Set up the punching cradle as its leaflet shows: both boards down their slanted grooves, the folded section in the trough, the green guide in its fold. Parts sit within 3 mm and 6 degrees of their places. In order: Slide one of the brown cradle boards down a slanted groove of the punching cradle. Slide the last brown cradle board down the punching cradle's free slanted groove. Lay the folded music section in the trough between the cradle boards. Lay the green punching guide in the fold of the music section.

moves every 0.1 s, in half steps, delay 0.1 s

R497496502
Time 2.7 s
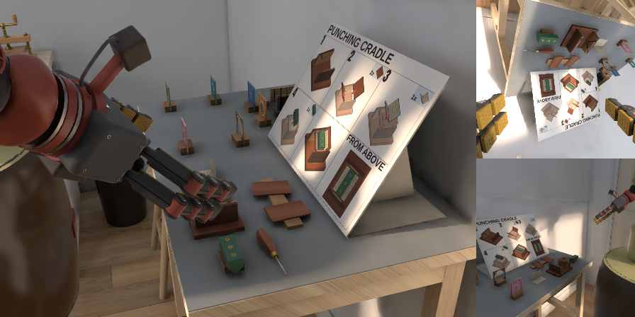C528 R482565370543560568437466570132e413441374

R501498504499498498500
R505502511496494498460
R510508522492488498460
R515512533486480497460
R520518540483474497460
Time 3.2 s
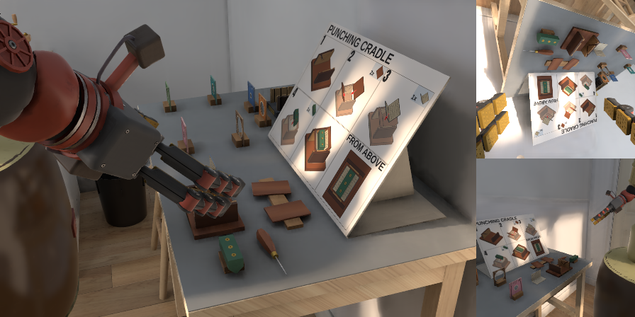C528 R484567373539563568432470567127e415441375

R523522545481470496461
R530524550479470495500
R533526555479470495500
R534530559479470495500
R536534563479470495500
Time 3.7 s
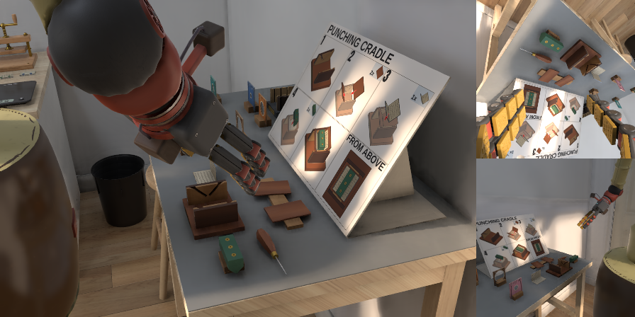C528 R493575387521575563413484547085e425443383

R538536566479470495500
R539538568479470495500
R538540566479470495500
R540540565479470495500
R539542563481470494500
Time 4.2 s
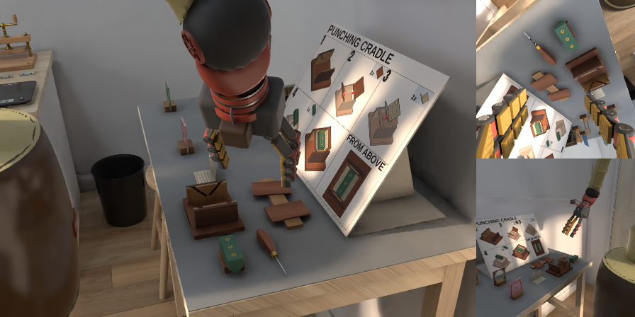C528 R505587405506585552402494521084e438447394

R537544562481470494500
R532544558479470495500
R532544553479470495500
R528542548481470494500
R524544542481470494500
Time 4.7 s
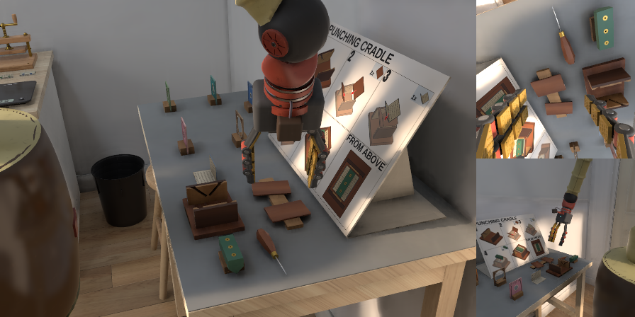C528 R515600420497594535400499493084e451454406

R517542532481470494500
R513540525482472495500
R509534516487480495500
R504526509492488496500
R498516504496494498500
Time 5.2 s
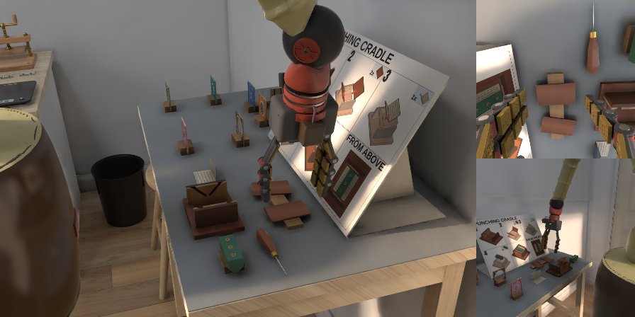C528 R519611426494598521404500471084e458461414

hold
hold
hold
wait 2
R497494499
hold
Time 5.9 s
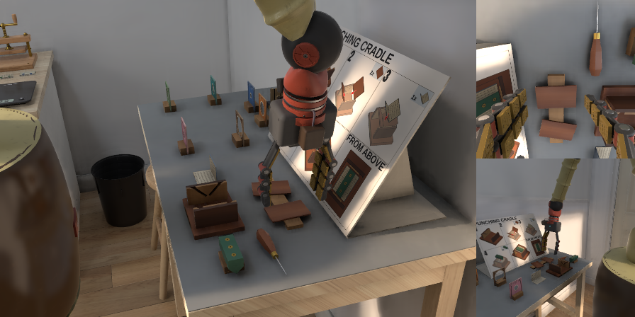C528 R519612426494598520405500470084e458461414

hold
hold
R497498499
R497510499
R498524497
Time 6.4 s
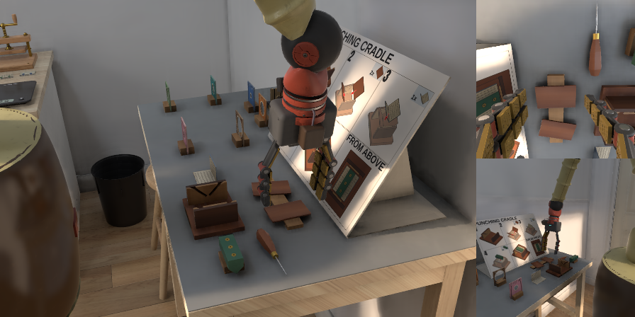C528 R519612425494598520405500470084e459461414

R499540496
R501544494500500500483
R498534497
R497518499
hold
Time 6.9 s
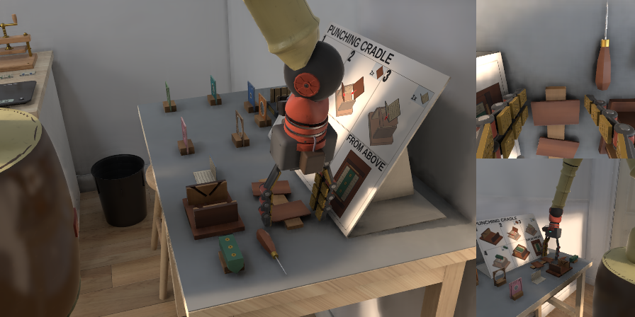C528 R519622424493598520405499470084e463468413

hold
hold
R498498501
hold
R498498501500500500492
hold
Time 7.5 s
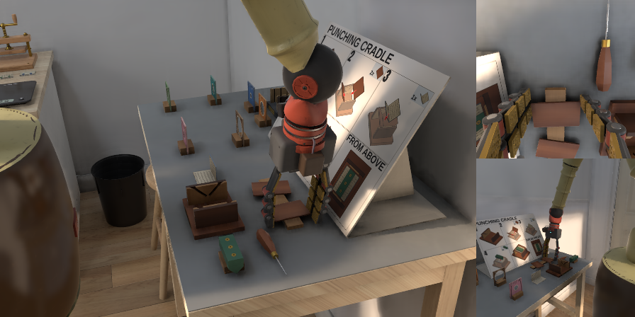C528 R519622425493598520405499470073e464468413

hold
R497486499
R497472499499498498500
R494458502493490497500
R486456505488480496500
R486460507484474494500
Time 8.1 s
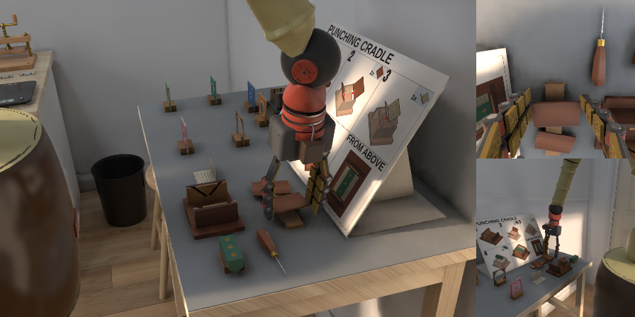C528 R518615425494599516407500463072e459462415

R484468509482470495500
R483474507482468495500
R483474507482468495500
R480476509484466494500
R480476509485466493500
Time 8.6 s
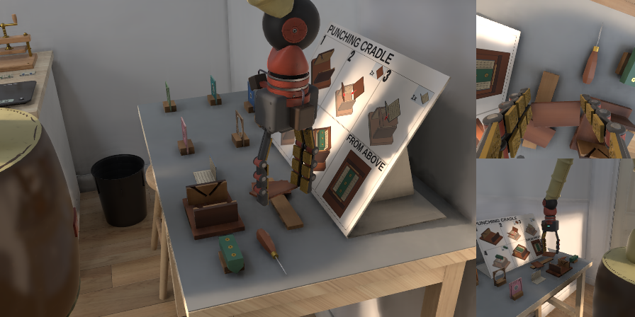C528 R514608427497600498422497438072e452455423

R477478509490466492500
R478478510492466491500
R477480509493466490500
R476482511493466490500
R476484511497466488500
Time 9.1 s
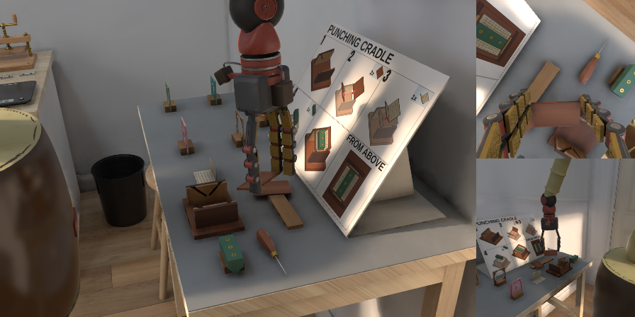C528 R508604430508599491445497416072e443449427

R478486510498466487500
R478486508500468486500
R480488506501468484500
R481492508502468482500
R483492507504470481500
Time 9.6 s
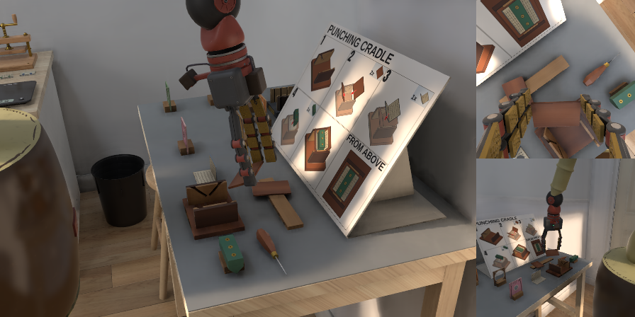C528 R504601433523597494471501404072e435445427

R483492507504470481500
R485494506505470479500
R487498506504472478500
R487500506506472477500
R488502503506472477500
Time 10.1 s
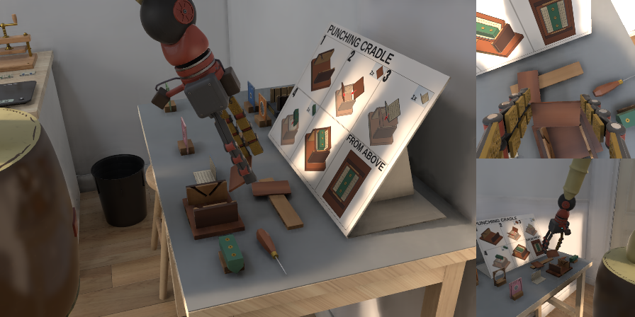C528 R500601435543590508502508400072e417449422

R491502501504476478500
R494504502503484483500
R496504501500490490500
Re492512496
R499498498502498499500
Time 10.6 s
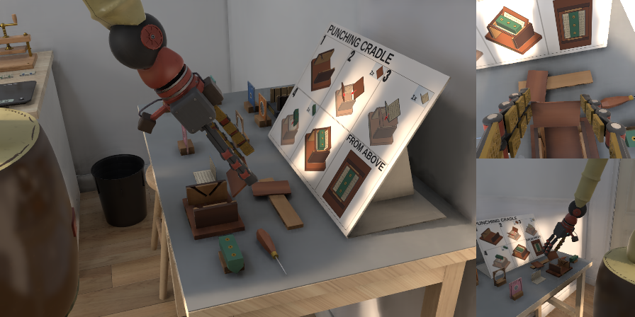C528 R498602436552584516517508402072e408455419

R499496498
hold
R496498498
R493504497498500501500
R491508497
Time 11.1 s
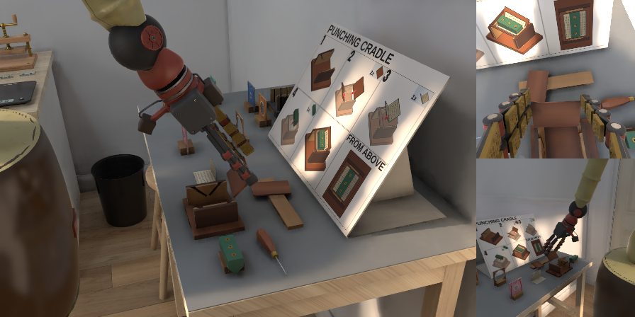C528 R498603436552584517518509402072e408455419

R491508497
R492504496499498498500
R494502495
R495500493
R495500496497498499500
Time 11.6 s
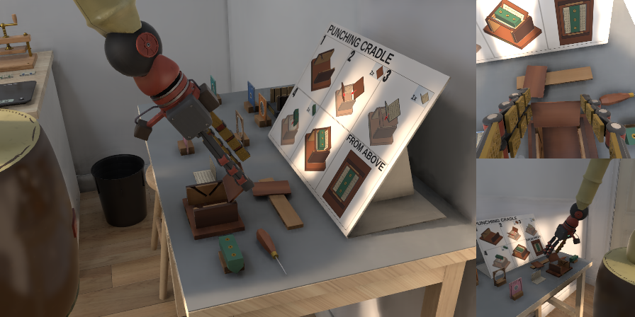C528 R496605435552584517519508402072e407457419

R494502499494494499500
R492504498494494499500
R489506498494494499500
R486508497494494499500
R487508499493494497500
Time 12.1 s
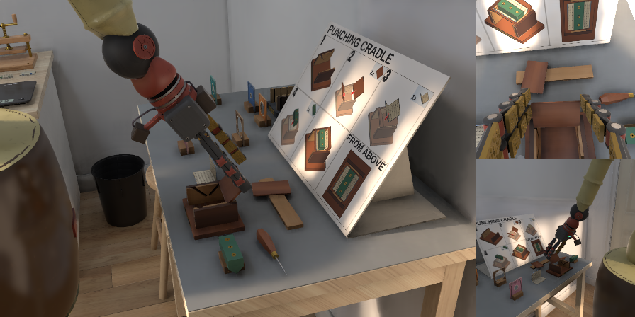C528 R494606435552584515524503403072e403460419

R486510497494494499500
R486508497497496499500
R488506496e499506498
R489506498e500504500
R493504497e502502499
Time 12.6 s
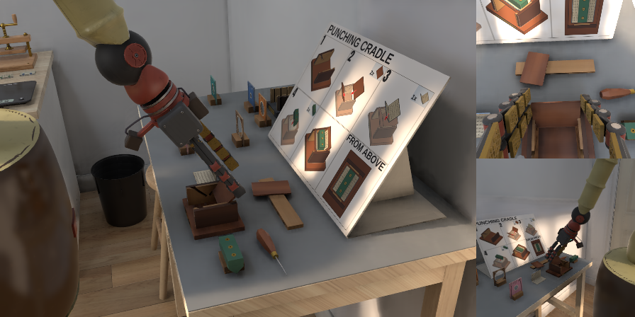C528 R492609435552584514526500404072e400462419

Re503500501
hold
hold
hold
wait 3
R498498497499500498514
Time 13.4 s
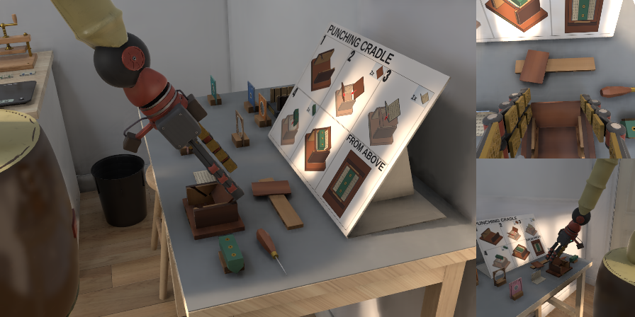C528 R491609435552584514527500404072e400463419

R498498497499500498509
hold
R501498497
hold
hold
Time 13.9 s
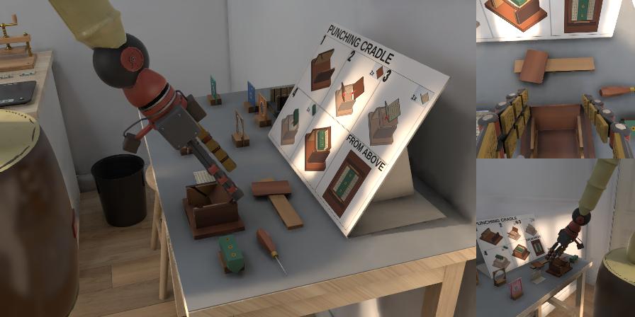C528 R491610435553584514526499404082e399464419

hold
hold
R494484499500498500500
R493472497497496502500
R497470499490490507503
R503478501482482512500
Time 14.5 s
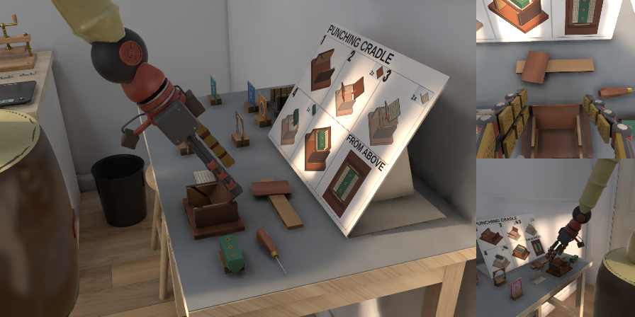C528 R491606435552585513529498404082e400458419

R509486503477478516500
R509492503476476519500
R509494503478478517500
R509496503478478517500
R509496503481476518500
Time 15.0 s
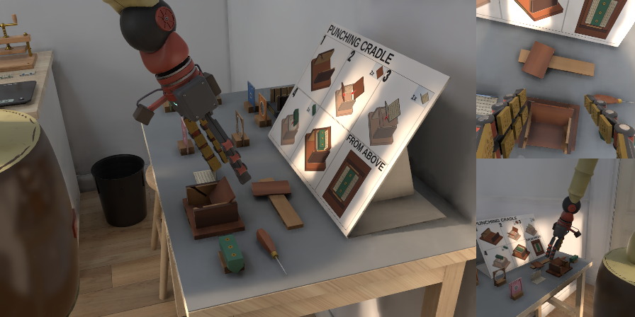C528 R493603436536593504549485414084e421446424

R512498506482476520500e582478528
R515500507480474521500e553502524
R517500510483472521500
R517502510488470521500
R523504509490470521500
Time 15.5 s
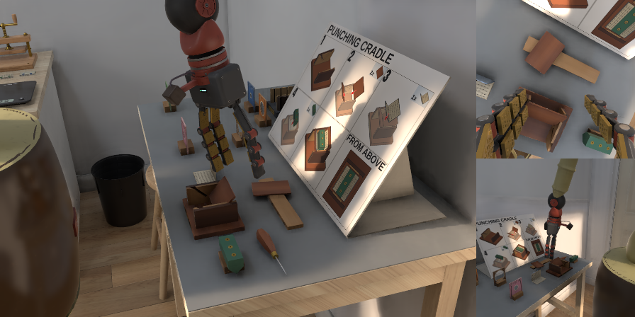C528 R497603438518598495571483432084e437444430

R526506509493468522500
R527508511498466518500
R527510511503466515500
R524512510506466513500
R524512510511464509500
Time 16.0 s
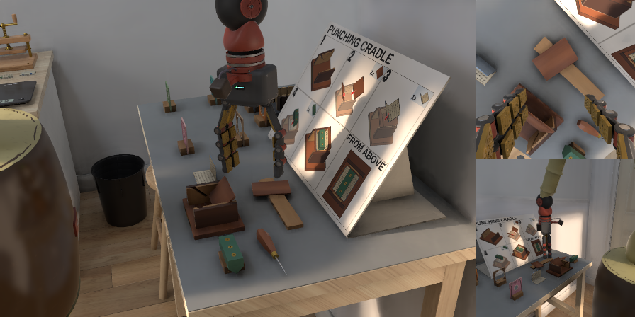C528 R505606441502600495590496457084e448450432

R524514510516464506500
R522514507518466502500
R516516506522466500500
R513514505522468497500
R511514505520470494500
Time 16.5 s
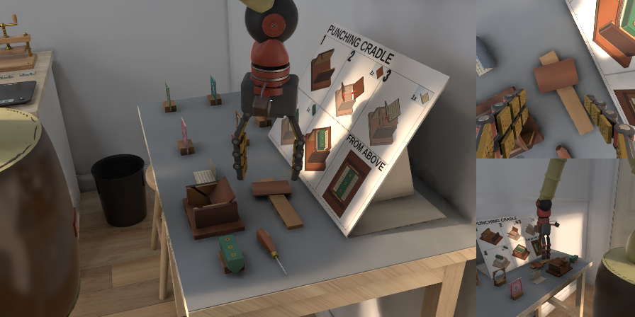C528 R510611443497599511599504489084e455455427

R507514503515476494500
R501512502511482495500
R500506500
hold
R497498499
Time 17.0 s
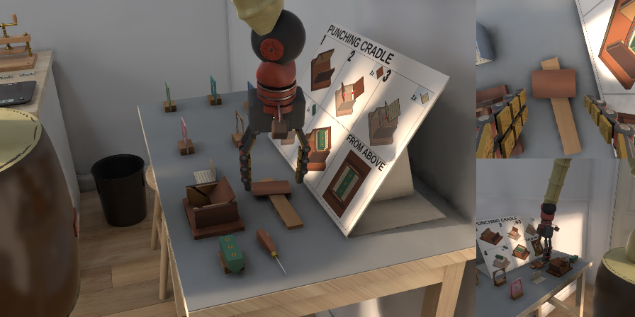C528 R512615444498598520600501505084e457458425

hold
hold
R497502499
R497512499500498500500
R496522501
R496530501500500500483
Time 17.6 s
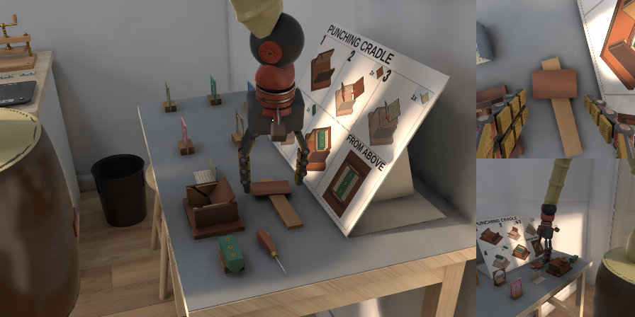C528 R512617444498598520600501506084e459460425

R496526501
R497516499
R499504498
hold
hold
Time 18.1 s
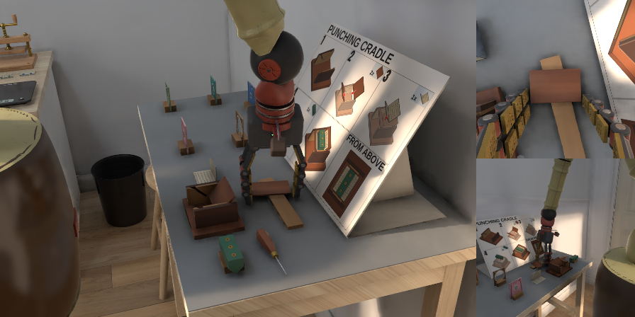C528 R511622445498598520600501505073e461463425

R497498499
hold
R499498498500500500492
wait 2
R497496499
R497484499
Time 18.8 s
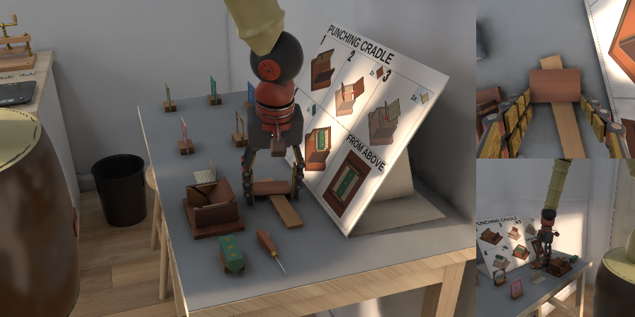C528 R511622444498598520600501505072e461463425

R497468499
R491448497496506501500
R481434494492514506500
R474436491488524508500
R472446490485530510500
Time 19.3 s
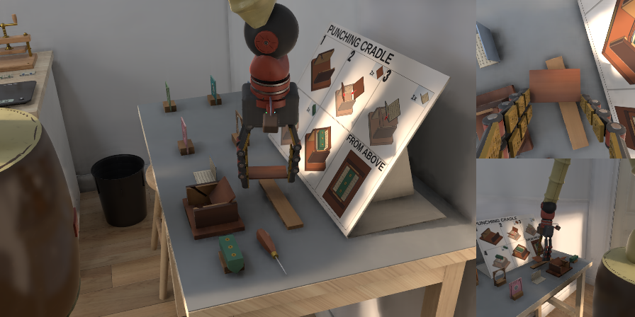C528 R508609443498599515600503495072e453453426

R468456488484530511500
R467460487482530512500
R463466484482532512500
R460468484484532511500
R455470485484532511500
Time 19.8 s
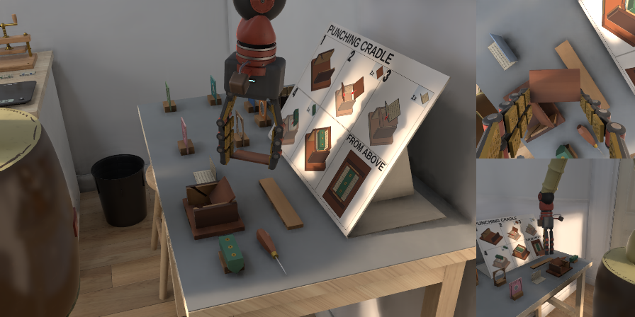C528 R499600440490600502593510465072e445446428

R455472485484532511500
R454476483484532511500
R454480483484532511500
R454484483482532512500
R454488483482532512500
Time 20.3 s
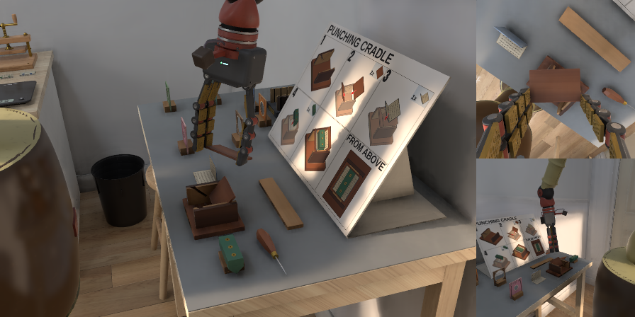C528 R487594436479597491577511438072e440442429

R456490482484532511500
R456492482484532511500
R457496483484530511500
R461500486484530511500
R465504488485532510500
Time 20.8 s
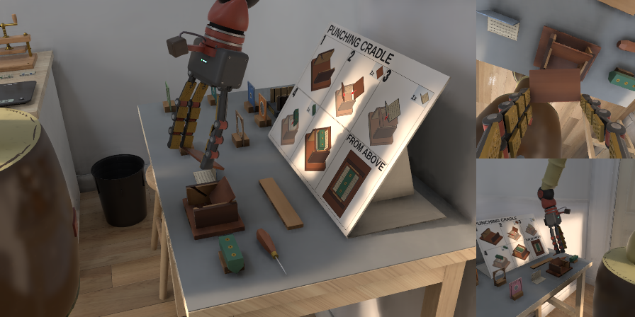C528 R477593432467593485557507418072e440442430

R468508488485532510500
R470512489484532511500
R473516489484530511500
R479520490485528510500
R485524493487526509500
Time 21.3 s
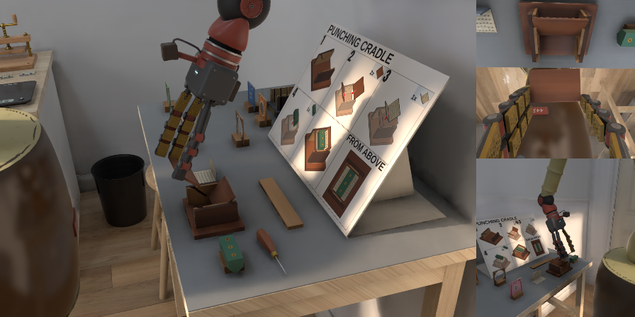C528 R469597430452586483528497404072e448448431

R489522495490520507500
R493518497494510502500
R497510499497504499500
hold
hold
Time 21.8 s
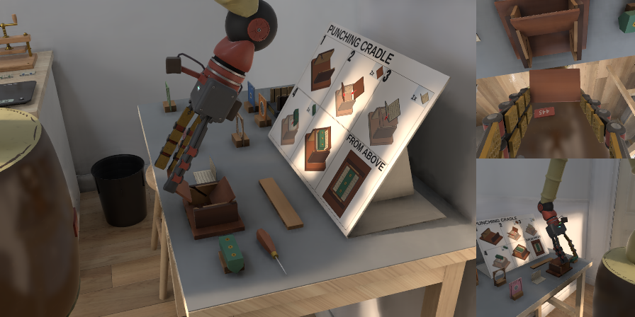C528 R468602429448584483519492402072e452453431

R499496498
R501498497
R504504499
R509512499500502500500
R510512500
R506506501500500500500
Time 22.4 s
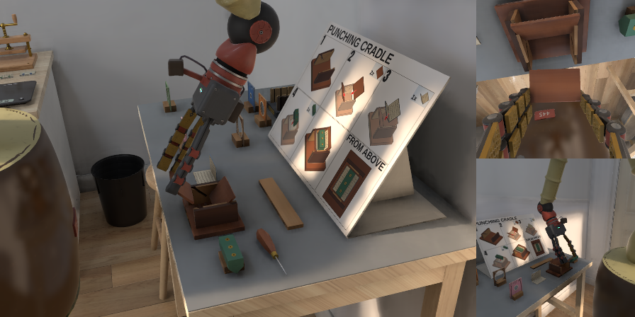C528 R469603429448584483518492402072e454454431

R502500503
R499500503502498499500
R501500502503496501500
R502502499506496501500
R506502498507494503500
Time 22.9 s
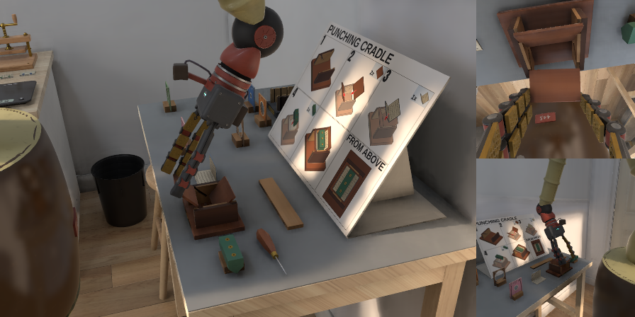C528 R470605430448584483519493402072e455456432

R508504497507494503500
R511506498506494501500
R511508498507494500500
R509508499506494501500
R509508499
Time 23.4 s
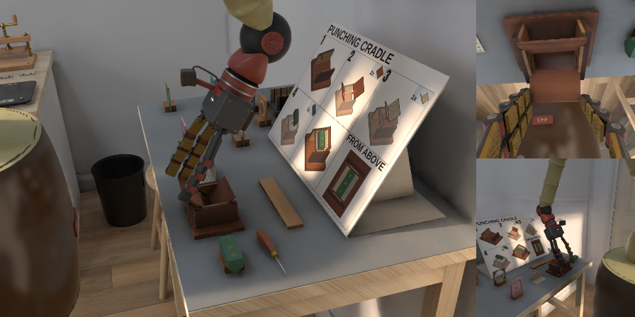C528 R473607430447584486525499403072e458458431

R509508499
R507506500502500499500
hold
hold
R499498498
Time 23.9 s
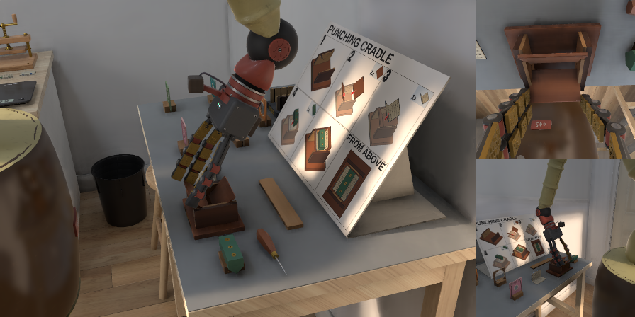C528 R475609430447584486526501403072e460460431

R499498498
R499498498500500500514
R499498498500500500509
hold
hold
hold
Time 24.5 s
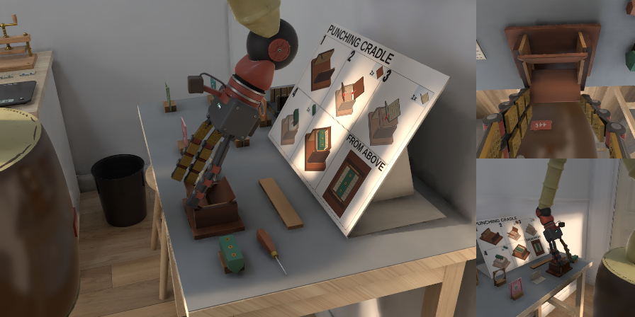C528 R475609430447584486526501404074e460460431

hold
hold
hold
R503484501
R506472505499504498460
R507472514497516495460
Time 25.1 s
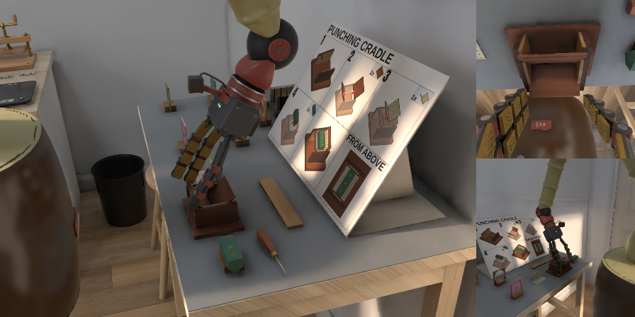C528 R476608430447584486526500403080e459459431

R505480521494526492460
R505484525494532487460
R504488527494536487461
R502492528494536487500
R503494532494536487500
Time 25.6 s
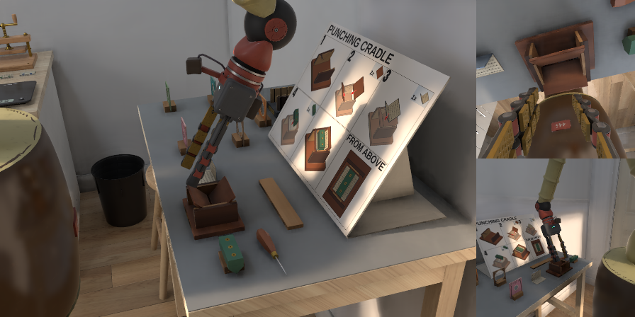C528 R478604437453588495499493400041e454454431

R504494534493536486500
R505494535493536486500
R503496537494536487500
R504496538494536487500
R503498539494536487500
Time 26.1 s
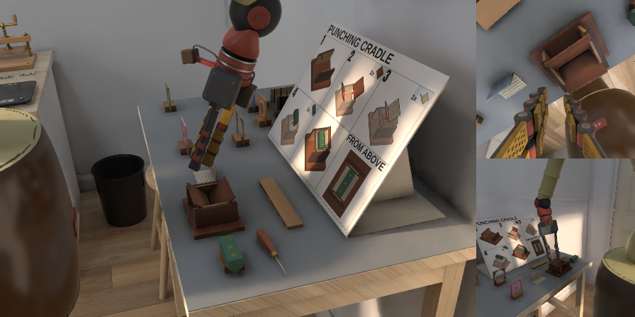C528 R479603447464593502465488407024e449450433

R503498537494536487500
R503498537494536487500
R503500537493536486500
R502502535493536486500
R501502533494536487500
